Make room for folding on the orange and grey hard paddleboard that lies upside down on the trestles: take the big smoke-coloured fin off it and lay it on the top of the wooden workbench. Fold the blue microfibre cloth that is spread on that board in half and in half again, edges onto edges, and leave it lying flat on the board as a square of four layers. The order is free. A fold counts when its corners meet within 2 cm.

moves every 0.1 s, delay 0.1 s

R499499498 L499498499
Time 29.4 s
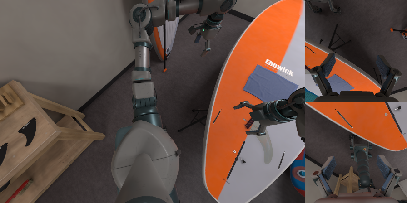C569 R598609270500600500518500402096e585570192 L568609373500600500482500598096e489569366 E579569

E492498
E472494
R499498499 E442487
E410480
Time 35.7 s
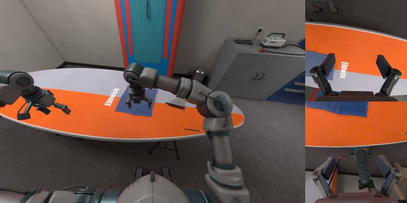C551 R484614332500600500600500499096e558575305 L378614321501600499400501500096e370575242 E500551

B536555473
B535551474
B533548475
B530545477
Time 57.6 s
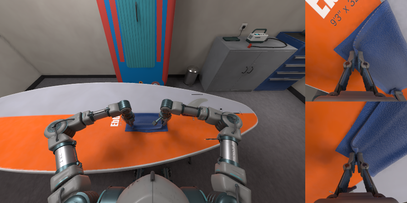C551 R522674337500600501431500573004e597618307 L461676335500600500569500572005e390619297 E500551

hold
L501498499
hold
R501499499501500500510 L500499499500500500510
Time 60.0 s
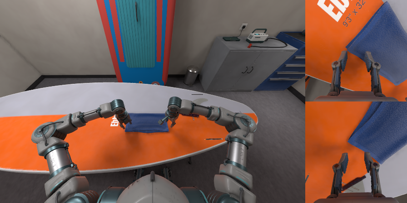C551 R533663333500600500438500578041e605612302 L455667330502600501578498562044e384615292 E500551

R529491516500517500496 L500502510501516498500
R529490516500517499500 L500501510501517498500
R529490516500517499497 L499501510501517498500
R529491516500517500500e510495492 L499501510502517498500e501500501
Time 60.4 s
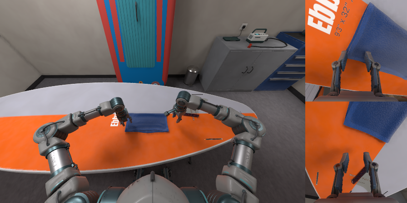C551 R545660340500600500460500592035e611611298 L455668335505600500591495540044e384616292 E500551

R529491516501517500500 L499501510502517498500
R529490515501517499500 L499501510501517498500
R529490516500517499496 L499502509501516498497
R529490517500517500500 L499504508501514498500
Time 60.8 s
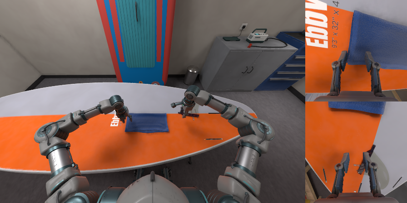C551 R558656348500600500485500599032e616609294 L454669340509600500599492515044e384617292 E500551

R529490516500516500500 L499507507501512498500
R529490515500513499500 L500510504501508499500
R527491514501511499500 L500512502501504500500
R520493511501508500500 L500510500
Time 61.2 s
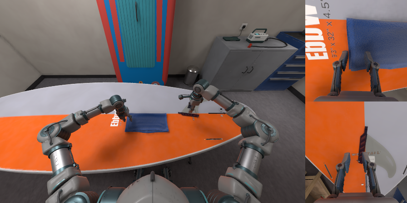C551 R571652355500600499508501600030e618609292 L454674343511599500599489499041e385619293 E500551

R512495506500505500500e499496500 L500506499
R505497502
L499500498
hold
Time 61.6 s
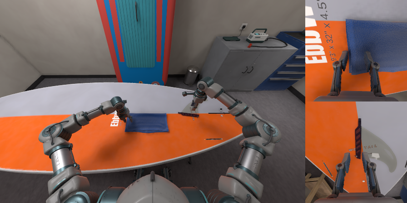C551 R576651358500600499515501599030e618607291 L454676343510599500599490499041e385621293 E500551

hold
R500498499 L500498499
hold
L500502499
L500508499
L500509499
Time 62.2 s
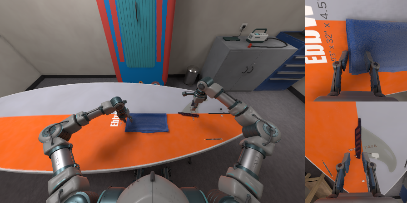C551 R576651358500600499514501599030e618607291 L454677343510599500599490499041e385621293 E500551

L500505499
L500503499
L499502499
hold
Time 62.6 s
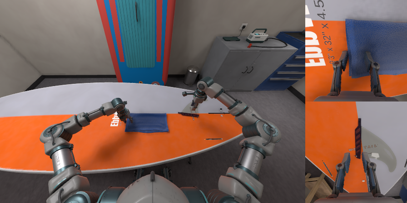C551 R576651358500600500514500599030e618607292 L454680343510599500599490499041e385622293 E500551

L500501499
hold
hold
L501501499500500500490
L502501499500500500490
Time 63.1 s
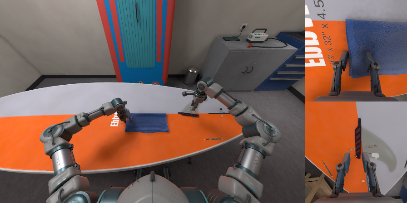C551 R576651358500600499514501599030e618607292 L454680343511599500599489499042e385622293 E500551

L504502499500500500490
L504502499500500500490
L504502499500500500490
L503502499499500501490
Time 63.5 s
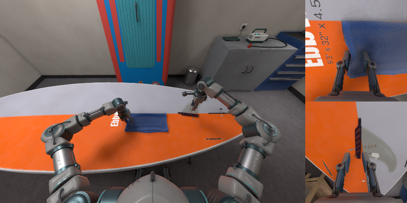C551 R576651359500600500514500599030e618607292 L455680343511599500599489499025e386622294 E500551

L504502499499500501490
L504502499500500500492
L503502499500500500494
L501502499500500500495
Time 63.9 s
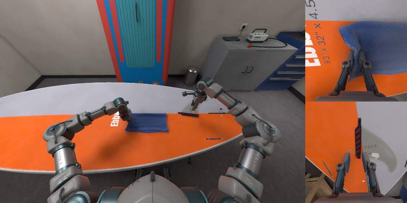C551 R576651359500600500514501599030e618607292 L457679343511599500599489499010e387622295 E500551

hold
hold
L503495499
L508489498500500501500
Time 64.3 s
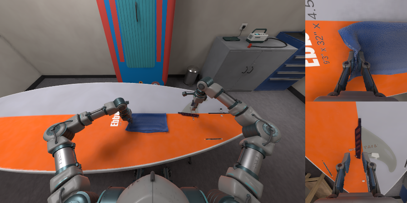C551 R576651359500600500514500599030e618607292 L457679343511599500599489499008e387623295 E500551

L516480498
L523471498500500501500
L527466498500500502500
L530466499500500502500
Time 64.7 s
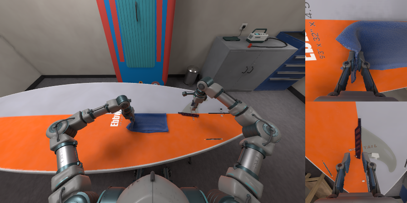C551 R576651358500600499514501599030e618607291 L464671343510600500599490499007e392619298 E500551

L532468499500500502500
L533470499500500503500e532482517
L534474498500500504500e535482516
L537479498500500504500e541484516
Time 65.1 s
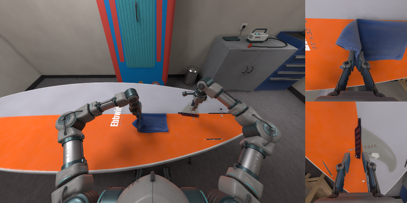C551 R576651358500600499514501599030e618607291 L478657343506600500600494499007e404611305 E500551

L538490499500500504500
L538502498500501505500
L536511498501500504500
L532516499501500503500
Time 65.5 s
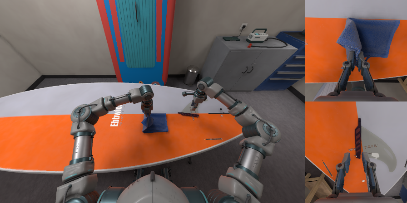C551 R576651358500600499514501599030e618607291 L495654343498600499600501498007e422607312 E500551

L523514499501500502500
L514509498501500501500
L506503498
L501500498500500500500
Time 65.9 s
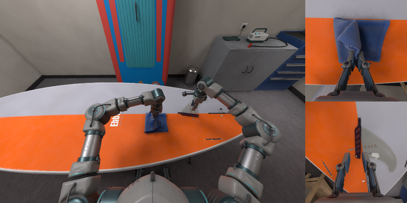C551 R575651358500600499514501599030e617607291 L506660342494600500600506499007e433609314 E500551

hold
L498499499
hold
hold
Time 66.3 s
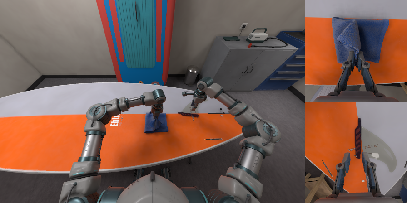C551 R575651358500600499514501599030e617607291 L506660342494600500600506499007e434610314 E500551

hold
L498498499
hold
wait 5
L506504499500500501500
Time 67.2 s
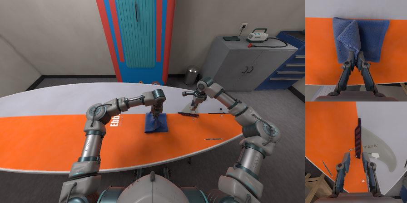C551 R575651358500600499514501599030e618607291 L506660342494600500600506499007e434610314 E500551

L515510499
L524516499501500502500e531504502
L530519499501501503500
L527520499501501504500
